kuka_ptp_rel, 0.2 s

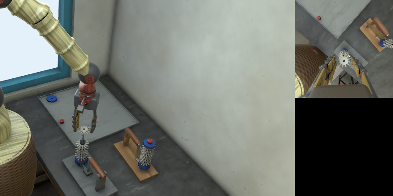R joints 24 -9 29 122 1 38 -72, 369 -145 242, 0 1 -100, 74 -67 -1, 53. Torso joints 290. Base. Camera -174 -1085 1295, 53 58 -62, 81 -56 17

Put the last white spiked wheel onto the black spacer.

PTP_REL {A1 0.99, A2 0.37, A3 0.70, A4 0.30, A5 -0.04, A6 -1.31, A7 -0.96}
GRIP(44.0)
